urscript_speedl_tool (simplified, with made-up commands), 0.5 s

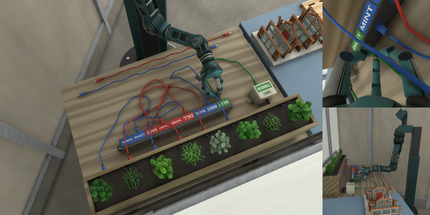R 211 1019 463, 26 70 -67, -25 72 65, 21, tips 0 -19 153, 17 10 152, -16 9 153. Base. Camera 1057, -4 93 37, 100 4 0

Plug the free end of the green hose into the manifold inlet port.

speedl(in_tool([0.000, 0.000, 0.000, 0.00, 0.00, 0.00]), a=5)
rq_move(239)
set_thumb([0.000, 0.000, 0.000])
set_index([-0.048, -0.028, -0.022])
set_middle([0.054, -0.032, -0.028])
set_base([0.000, 0.000, 0.000])
